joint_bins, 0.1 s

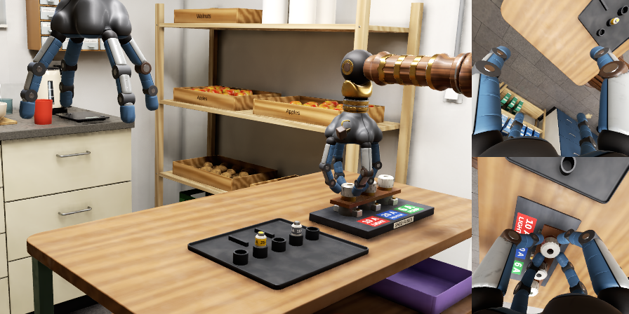R joints 30 17 -28 74 8 -89 18, 649 -338 946, 0 0 -100, 93 -36 0, 45, tips 0 -32 179, 32 0 179, 0 32 179, -32 0 179. L joints 55 50 -80 94 50 -100 122, 683 306 1170, 0 0 -100, 0 -100 0, 195, tips 0 110 179, 110 0 179, 0 -110 179, -110 0 179. Torso joints 716. Base. Camera -168 723 1283, 74 -64 -21, -64 -76 3

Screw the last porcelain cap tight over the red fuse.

131 129 123 128 129 128 91 58 128 128 128 128 128 128 128 128 128 128 128 128 128 128 128 128 128 128 128 255 128 128 128 128 128 128 128 128 128 128 128 128 128 128 128 128
